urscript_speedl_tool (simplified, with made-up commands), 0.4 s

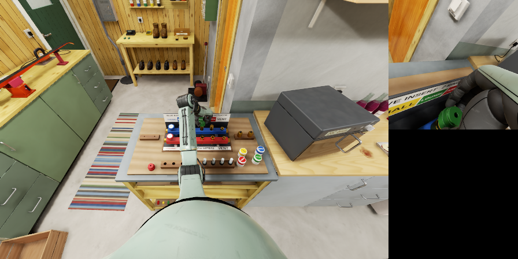R 51 656 630, 0 100 0, 82 0 57, 32, tips 19 30 148, 31 81 150, 8 81 150, -13 52 67. Base. Head 7 49. Camera 1680, 0 75 66, 100 0 0

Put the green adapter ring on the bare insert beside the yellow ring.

speedl(in_tool([0.001, -0.004, 0.032, 0.00, 0.00, 0.00]), a=5)
rq_move(217)
set_thumb([0.000, 0.000, 0.000])
set_index([0.000, 0.000, 0.000])
set_middle([0.000, 0.000, 0.000])
set_ring([0.000, 0.000, 0.000])
set_base([0.000, 0.000, 0.000])
set_head([0.00, 0.00])
